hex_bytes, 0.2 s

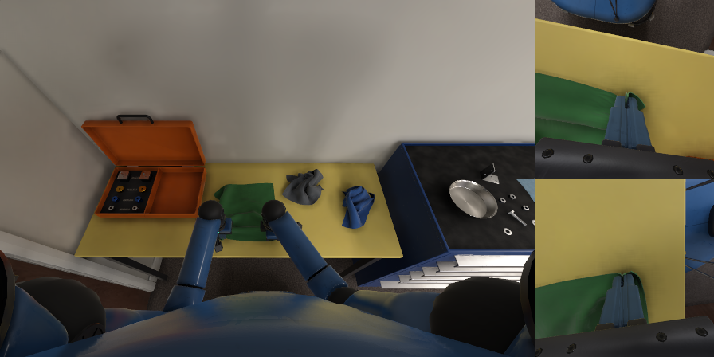R 19 869 289, 0 100 0, 0 0 -100, 2. L -179 869 289, 0 100 1, -100 0 0, 3. Base. Head 0 57. Camera 887, 0 84 54, 100 0 0

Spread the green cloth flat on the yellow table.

800800800800800800CA47FD7FE7FA802817804C93800800800800800
